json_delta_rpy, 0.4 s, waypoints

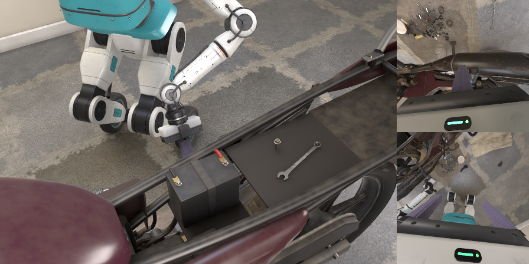R 372 10 1043, 0 0 -100, 0 -100 0, 128. L 375 403 413, 41 36 -84, -72 69 -5, 0. Camera 1054 698 1354, -65 -25 -72, -31 95 -5

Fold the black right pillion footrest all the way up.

{"right": {"position": {"x": 0.1, "y": 0.0, "z": -0.2}}, "left": {"position": {"x": 5.3, "y": 35.9, "z": -13.2}, "rotation": {"roll": 1.0, "pitch": 0.2, "yaw": -0.1}}}
